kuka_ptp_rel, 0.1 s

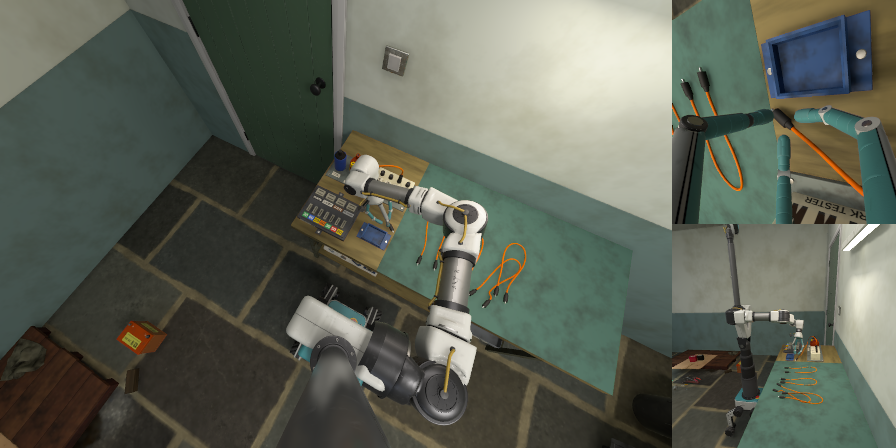R joints 91 -3 -111 85 96 -98 38, 494 33 58, -10 -49 -87, 64 64 -43, 27, tips 0 -20 200, 17 10 200, -17 10 200. Torso joints 390. Base. Camera 43 25 1069, 32 17 -93, 47 -88 0

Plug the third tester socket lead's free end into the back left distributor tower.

PTP_REL {A1 -0.16, A2 0.15, A3 -0.15, A4 -0.06, A5 -0.21, A6 0.15, A7 -0.16}
GRIP(25.8)
